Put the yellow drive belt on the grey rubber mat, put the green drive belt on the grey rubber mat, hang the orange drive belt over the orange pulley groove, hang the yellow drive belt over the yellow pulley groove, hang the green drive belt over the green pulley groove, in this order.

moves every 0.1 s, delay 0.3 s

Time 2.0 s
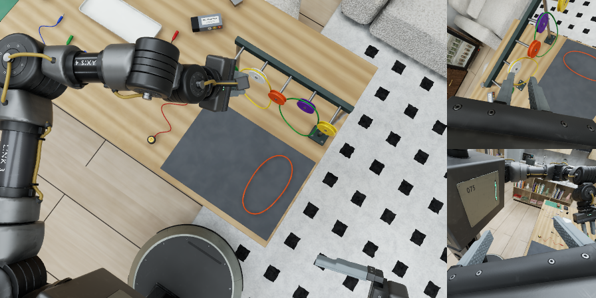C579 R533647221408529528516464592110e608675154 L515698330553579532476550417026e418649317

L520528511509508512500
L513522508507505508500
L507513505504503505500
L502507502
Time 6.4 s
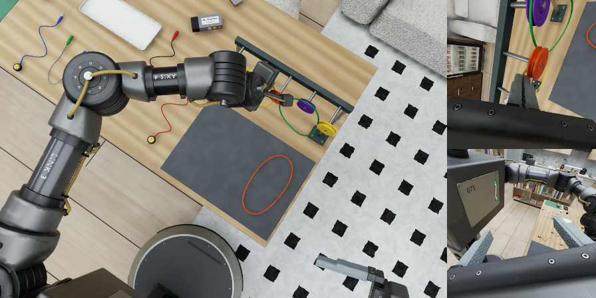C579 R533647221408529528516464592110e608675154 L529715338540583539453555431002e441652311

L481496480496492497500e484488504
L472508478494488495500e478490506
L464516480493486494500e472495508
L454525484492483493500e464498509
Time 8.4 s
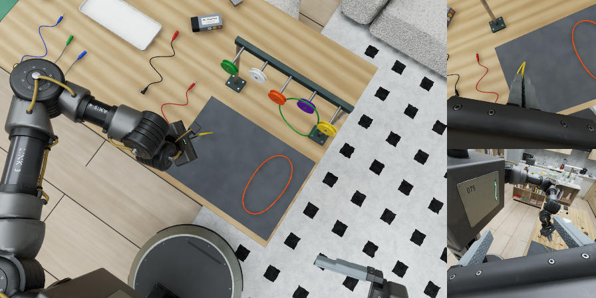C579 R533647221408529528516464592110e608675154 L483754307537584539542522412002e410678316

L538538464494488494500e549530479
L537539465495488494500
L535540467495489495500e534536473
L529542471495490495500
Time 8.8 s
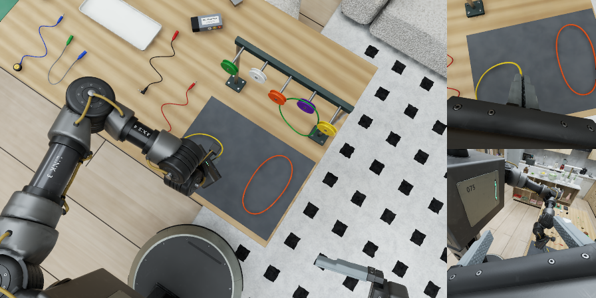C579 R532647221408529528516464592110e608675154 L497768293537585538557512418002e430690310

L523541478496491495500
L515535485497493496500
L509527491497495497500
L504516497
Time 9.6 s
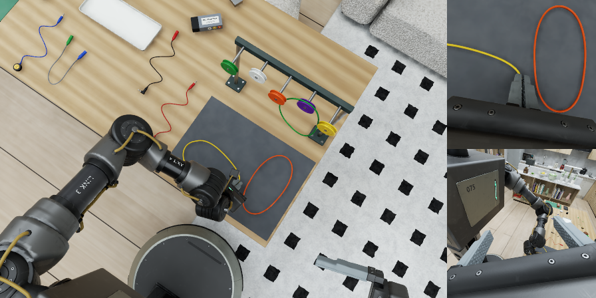C579 R533647221408529528516464592110e608675154 L511789280537585537571500430002e441707297

L500502500
hold
hold
hold
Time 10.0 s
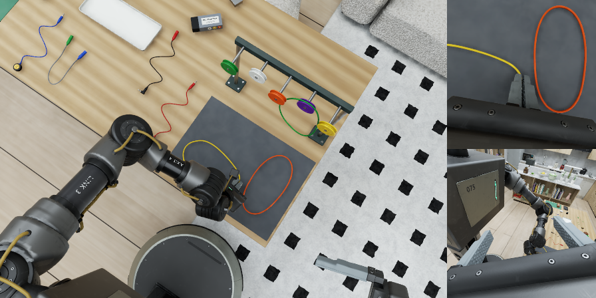C579 R533647221408529528516464592110e608675154 L511789280537585538571500430002e441707297

L500503500
hold
hold
hold
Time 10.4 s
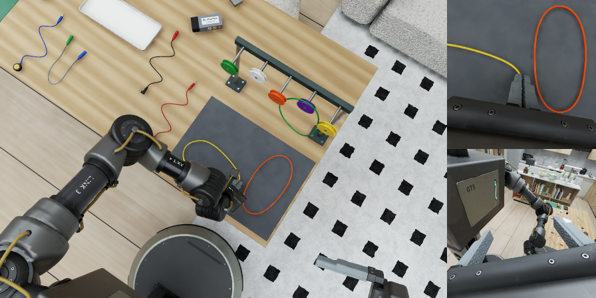C579 R533647221408529528516464592110e608675154 L511789280537585538571500430002e441707297

hold
L500501500500500500513
hold
hold
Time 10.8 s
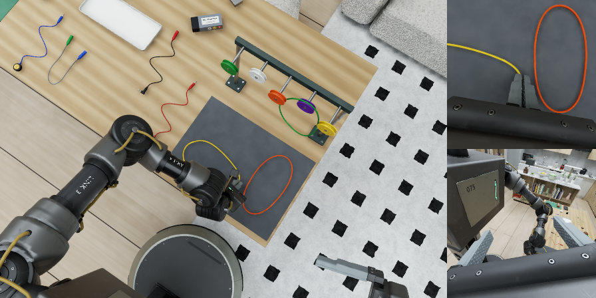C579 R533647221408529528516464592110e608675154 L511789280537585538571500430002e442707297

hold
hold
hold
hold
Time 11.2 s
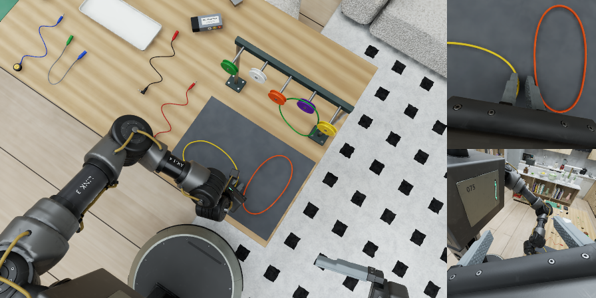C579 R533647221408529528516464592110e608675154 L511789280537585538571500430015e442707297

L500491501502504501500
L502478502504508503503
L509463505506513505500
L515455508507517506500
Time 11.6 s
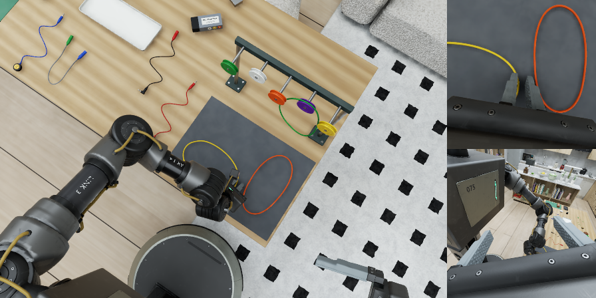C579 R533647221408529528516464592110e608675154 L511788280537585538571501429015e442707297

L522450513508519507500
L525451516509520508500
L527451517509519508500e527443508
L526452518509519508503e525437507
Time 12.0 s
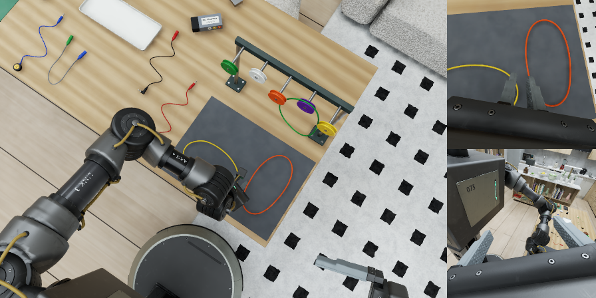C579 R533647221408529528516464592110e608675154 L515772282539584537555512417018e446697300

L526451517509519507500e520439505
L526452517509520507500e513446503
L526452516509520507500e510451501
L525452517509520507500e507453500
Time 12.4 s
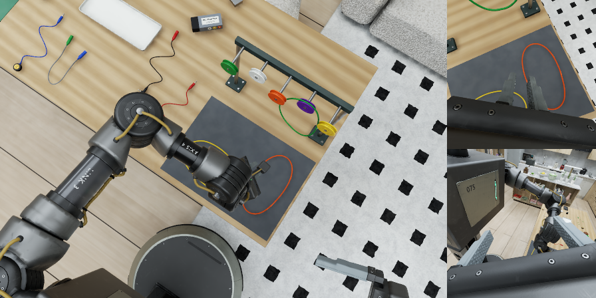C579 R533648221408529528516464592110e608675154 L525754289540584538531526409021e455678302

L525452517509519507500e507458499
L525452517509519507503e507456496
L525452517509519508500e506458494
L526452517508520508504e505459493
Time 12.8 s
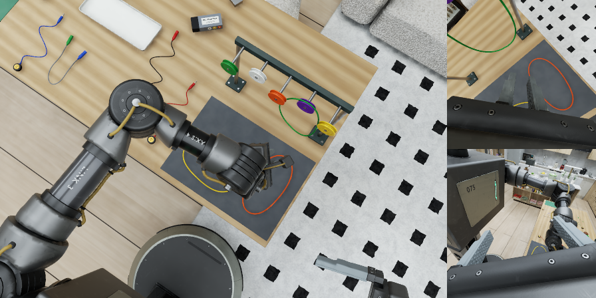C579 R533647221408529528516464592110e608675154 L535735295542583537504539408021e458662302

L527454519508519507500e506461491
L527461521508519507500e508467489
L529474526509518506500e510477488
L529489530508517506500
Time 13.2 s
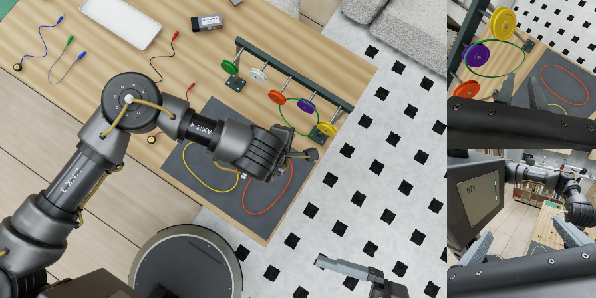C579 R533647221408529528516464592110e608675154 L545718301543583535477548415025e461648300

L525502527506513504500
L518507520504509503500
L509507510503505501500
hold
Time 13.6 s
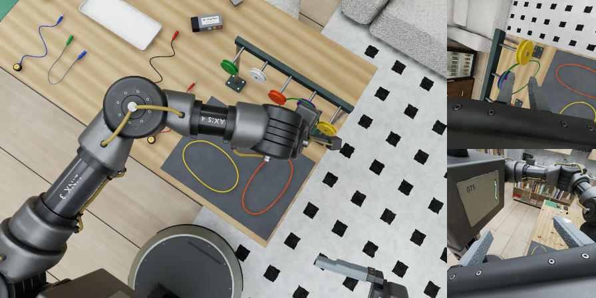C579 R533647221408529528516464592110e608675154 L555711311544583534456553427025e466643295

hold
L499501500
hold
hold
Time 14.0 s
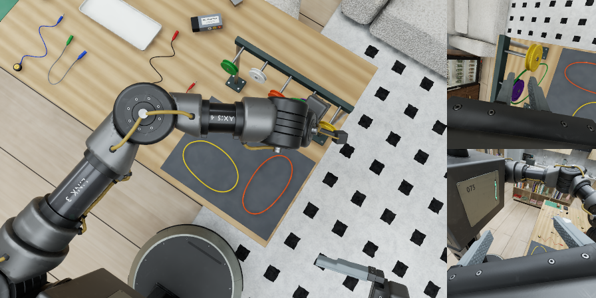C579 R533647221408529528516464592110e608675154 L558712313544583534452554431025e467645294

L504508503
L507514506
L508517508
L507515508500500500497
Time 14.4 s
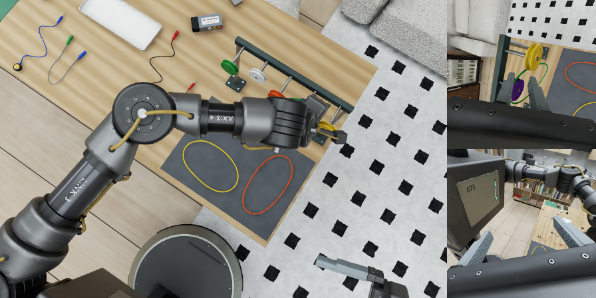C579 R533647221408529528516464592110e608675154 L558713314545583534453554431025e467645294

L505510505
hold
hold
L500501500500500500500
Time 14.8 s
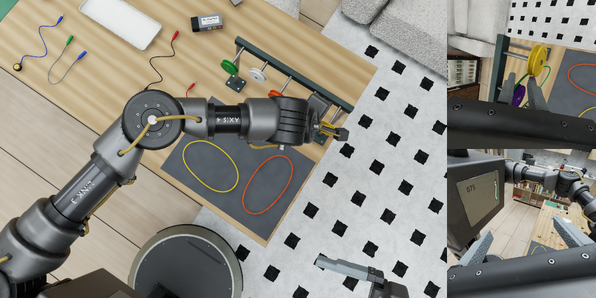C579 R533647221408529528516464592110e608675154 L561718317544583534453554431022e470649292

L500501500500500500478
hold
hold
hold
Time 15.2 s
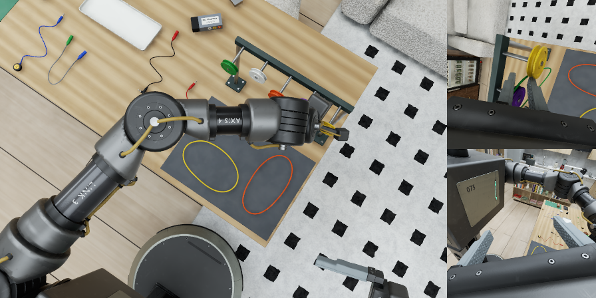C579 R532647221408529528516464592110e608675154 L561718316544583534452554431008e470649292

hold
hold
hold
hold
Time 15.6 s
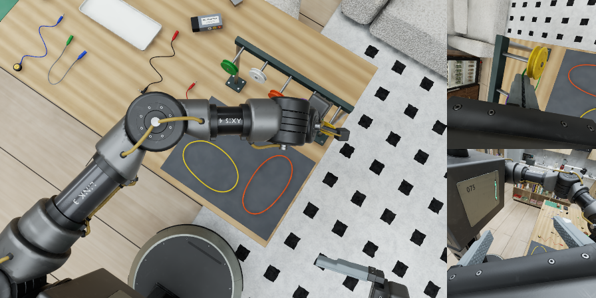C579 R533647221408529528516464592110e608675154 L561718316544583534452554431002e470649292

hold
hold
L499499500500500500504
L497491500
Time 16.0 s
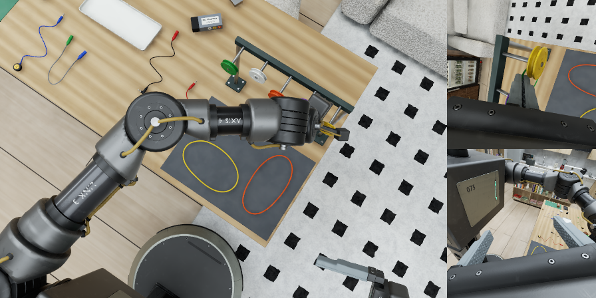C579 R533647221408529528516464592110e608675154 L561718316544583534452554431002e470649292

L495481500
L493475498499499500500
L491476494499498499500
L487485488497494498500
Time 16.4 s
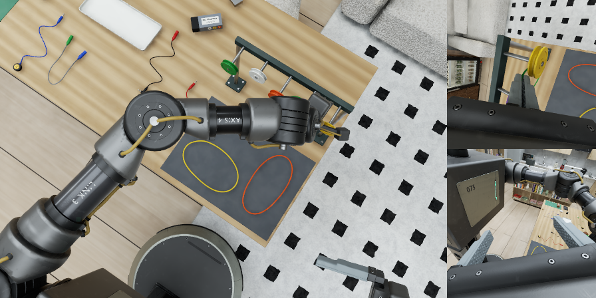C579 R533647221408529528516464592110e608675154 L560715317544583534452554431002e469647293

L484494482495490496500
L481506478493486495500
L479515478493484494500
L479525481492483493500
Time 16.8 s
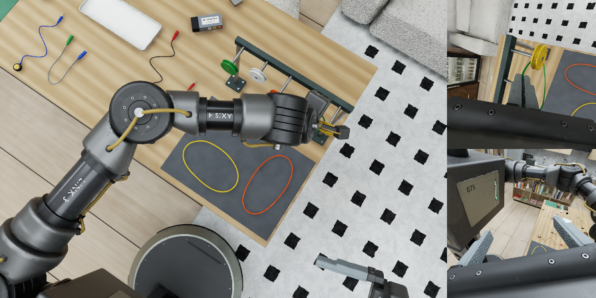C579 R533647221408529528516464592110e608675154 L556708313544583534459553426002e465643295

L480530485492482493500
L481534489492482493500
L482535490492482493500
L482536490492482493500
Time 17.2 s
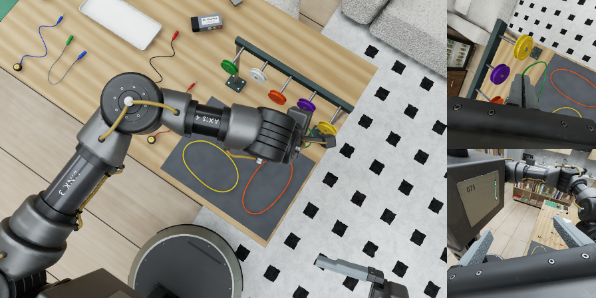C579 R533647221408529528516464592110e608675154 L548716306544582536481548414002e461648300

L481535490492482493500
L481535492492482493500
L479535494492482493500
L475538501492483493500
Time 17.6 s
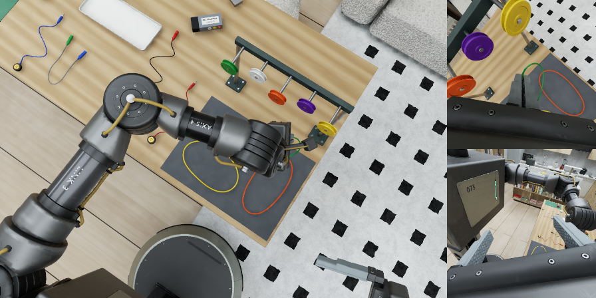C579 R533647221408529528516464592110e608675154 L541728302543582537506539408002e458659302

L471539510493485493500
L466540522494487494500
L463539531495488495500
L461538536495489495500
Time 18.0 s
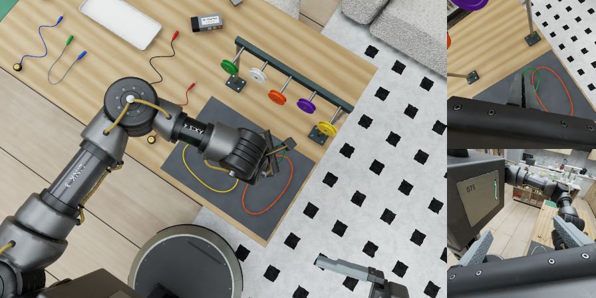C579 R533647221408529528516464592110e608675154 L533742302542582539529528409002e452670305

L462537537495489495500
L462536536495489495500
L462536537495489495500
L462537537495489495500
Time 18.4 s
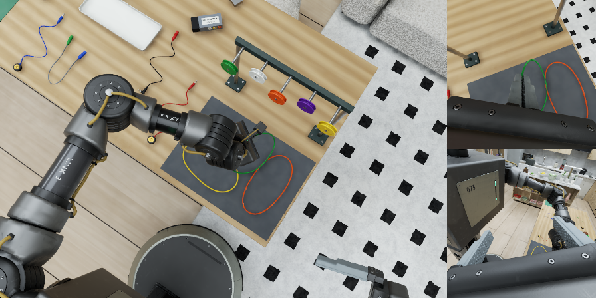C579 R532647221408529528516464592110e608675154 L519755314541582539544520412002e435680311

L462537537495489495500
L464538535495489495500e466512501
L467538532495490496500
L472539527495490496500
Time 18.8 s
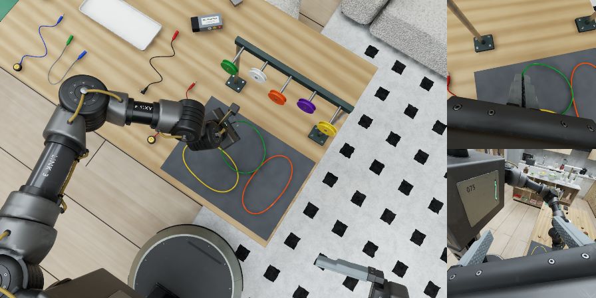C579 R533647221408529528516464592110e608675154 L505769328540583540558511419002e419688313

L477538521496491496500
L484533514497493497500
L490525509498495498500
L496514504
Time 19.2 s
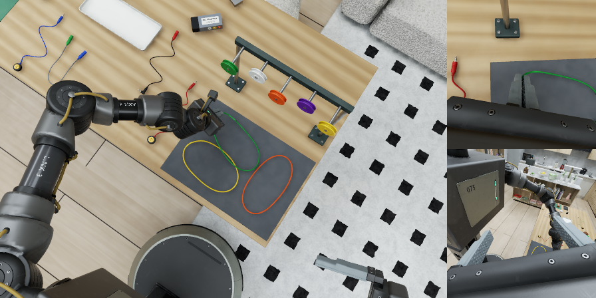C579 R533647221408529528516464592110e608675154 L494783339539583539568503427002e411694311

hold
hold
hold
hold
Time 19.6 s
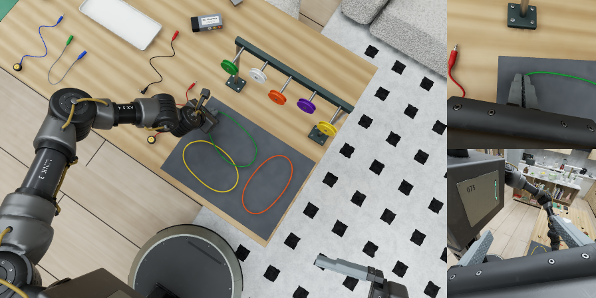C579 R532647221408529528516464592110e608675154 L491789341539583540571500430002e411698310

hold
hold
hold
L500500501
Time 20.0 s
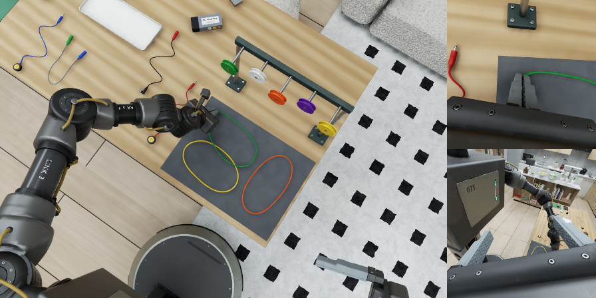C579 R533647221408529528516464592110e608675154 L491789341539583540571500430002e411698310

hold
hold
hold
hold
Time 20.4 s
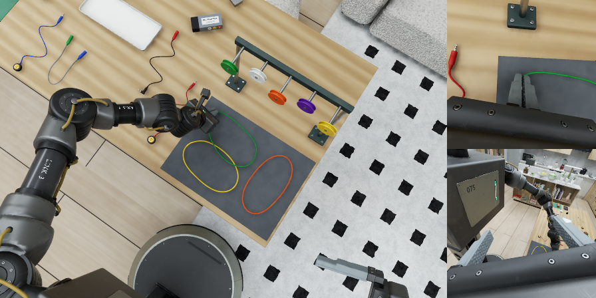C579 R533647221408529528516464592110e608675154 L491789341539583540571500430002e411698310

L500501500500500500514
hold
hold
hold
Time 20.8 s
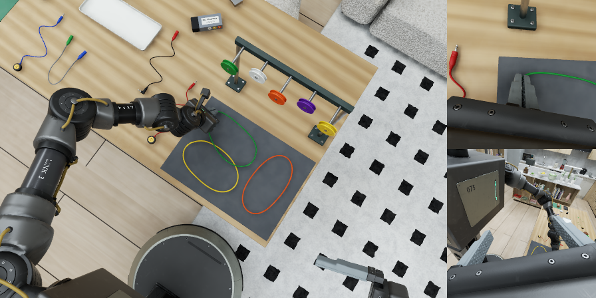C579 R533647221408529528516464592110e608675154 L491789341539583540571500430004e411698310

hold
hold
hold
hold
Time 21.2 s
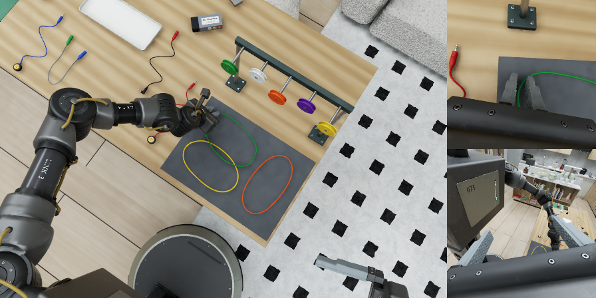C579 R533647221408529528516464592110e608675154 L491789341539583540571500430016e410698310

hold
hold
hold
hold
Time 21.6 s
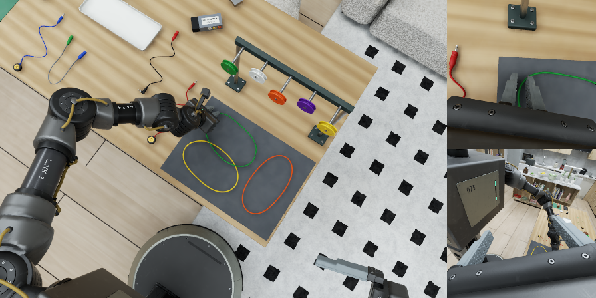C579 R533647221408529528516464592110e608675154 L491789341539583540571500430016e410698310

hold
hold
hold
hold
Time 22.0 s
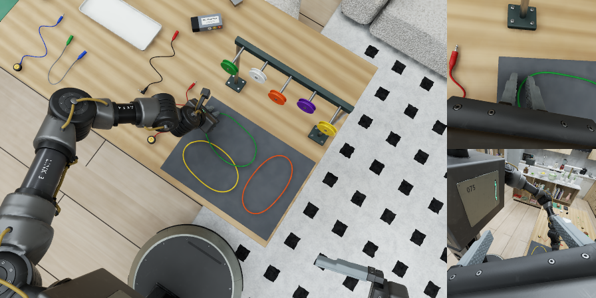C579 R533647221408529528516464592110e608675154 L491789341539583540571500430016e410698310

hold
hold
hold
L501491498500501500500
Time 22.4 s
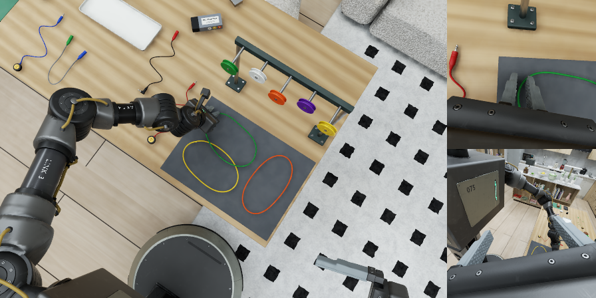C579 R533647221408529528516464592110e608675154 L491789341539583540571500430016e410698310

L502481495500503500500
L506475487500506500500
L511480476500507501503
L517487462500508501500
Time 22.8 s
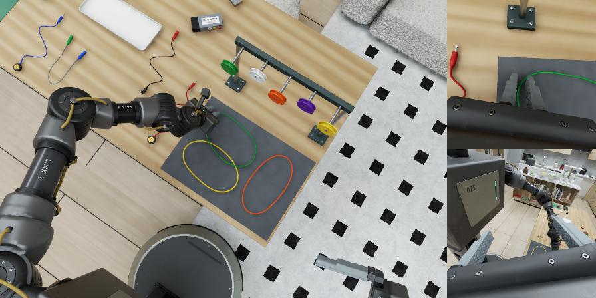C579 R533647221408529528516464592110e608675154 L492785341540583539570500429016e409696311

L522492451499509501500
L524497444499511501500
L525497443499511501500
L524498443499511501500e524499498
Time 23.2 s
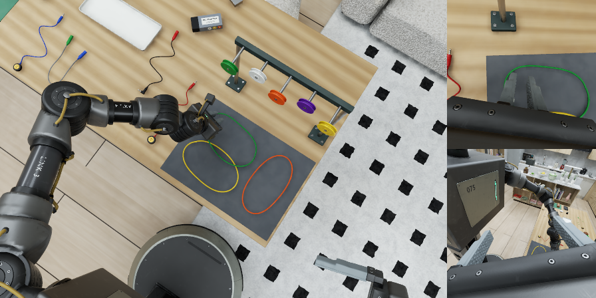C579 R532647221408529528516464592110e608675154 L497779328543583535563501422019e410693312

L524497443499511501503
L524498443499511501500
L525497442499511501500
L525497442499511501500
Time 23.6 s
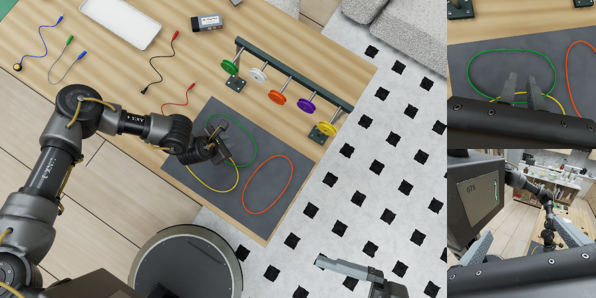C579 R532647221408529528516464592110e608675154 L506778307546584528551501414022e419695310

L525497444500510501500
L525498443500511501500
L525498442499511501503
L524501444499511501500
